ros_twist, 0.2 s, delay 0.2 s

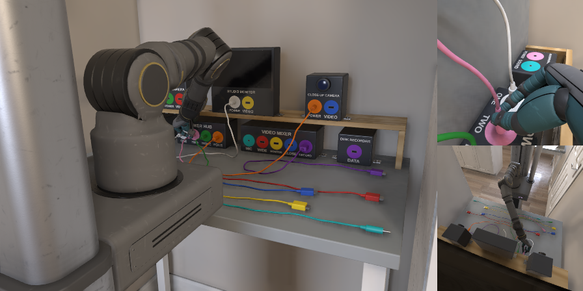R 658 289 47, 68 -1 -73, 0 100 0, 0, tips 15 32 105, 14 46 105, 6 37 57. Base. Camera -379 -392 363, 84 46 -28, 47 -88 -3

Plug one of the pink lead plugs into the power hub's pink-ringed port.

twist: {linear: {x: -0.027, y: 0.005, z: -0.003}, angular: {x: 0.00, y: 0.00, z: 0.00}}
gripper: {position: 0.000}
thumb: {thumb_x: 0.000, thumb_y: 0.000, thumb_z: 0.000}
index: {index_x: 0.000, index_y: 0.000, index_z: 0.000}
middle: {middle_x: 0.000, middle_y: 0.000, middle_z: 0.000}
cmd_vel: {linear: {x: 0.000, y: 0.000}, angular: {z: 0.00}}
